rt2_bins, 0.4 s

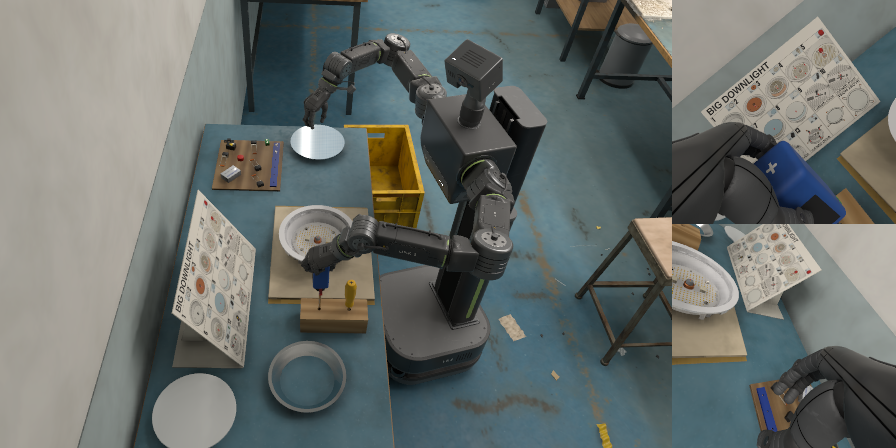R 420 -327 223, 0 0 -100, 91 42 0, 34, tips 13 16 104, 20 63 106, 5 63 105, -8 34 55, -18 33 50. L 576 295 249, -3 -11 -99, -96 29 0, 36, tips 14 -13 105, 21 -62 105, 6 -61 105, -9 -36 47, -18 -35 42. Base. Camera 847 1167 1410, -22 -64 -74, -96 28 5

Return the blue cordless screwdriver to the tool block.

0 128 128 128 128 128 128 147 128 128 128 128 128 128 128 128 128 128 128 128 128 128 128 127 128 122 127 127 128 189 128 128 128 128 128 128 128 128 128 128 128 128 128 128 128 128 128 128
